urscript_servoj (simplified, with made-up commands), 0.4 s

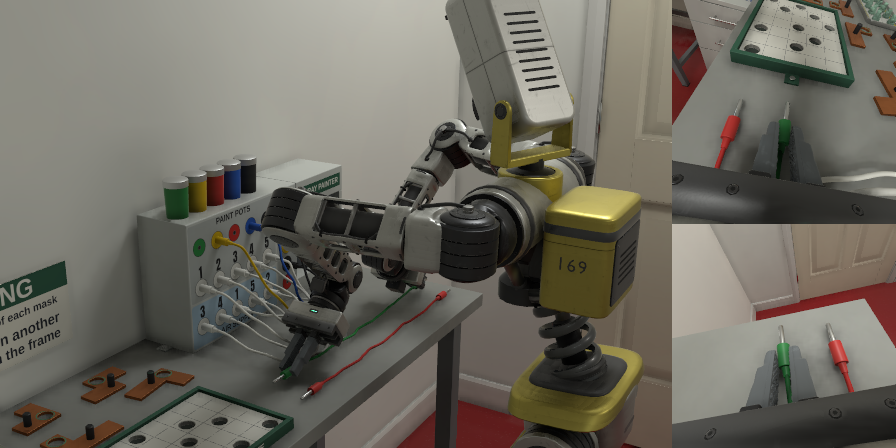R joints 95 24 -135 102 74 -101 -10, 395 -297 30, 2 -82 -57, -100 -3 0, 13. L joints 92 5 -129 90 85 -106 -6, 396 182 30, 2 82 -58, 100 -2 0, 13. Torso joints 382. Base. Camera -440 1338 756, 51 -80 -31, -84 -54 0
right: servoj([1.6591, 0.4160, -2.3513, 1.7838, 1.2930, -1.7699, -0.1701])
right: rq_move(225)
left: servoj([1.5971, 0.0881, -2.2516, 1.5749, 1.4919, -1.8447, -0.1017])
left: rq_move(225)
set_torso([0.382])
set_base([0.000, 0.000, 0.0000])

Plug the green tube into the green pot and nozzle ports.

right: servoj([1.8471, 0.4655, -2.3544, 2.0791, 1.2458, -1.8144, -0.1425])
right: rq_move(255)
left: servoj([1.7930, 0.0976, -2.2430, 1.9104, 1.5014, -1.8465, -0.0681])
left: rq_move(255)
